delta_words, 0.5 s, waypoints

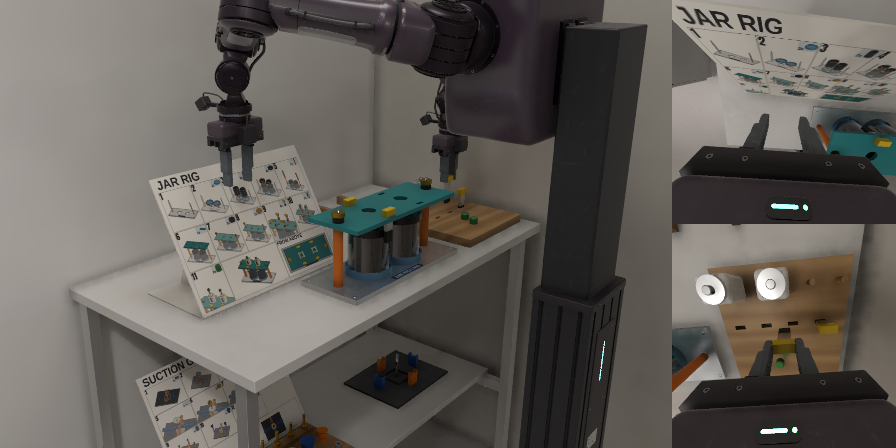R 307 544 1947, -1 100 0, 65 0 76, 31. L -201 409 1457, 0 100 0, 65 0 76, 42. Base. Camera 653, 0 33 94, 100 0 0

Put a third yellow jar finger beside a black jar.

R left 94 up 106 near 120 tipaway 0 close 13 L left 1 near 1 tipaway 0 B500500500
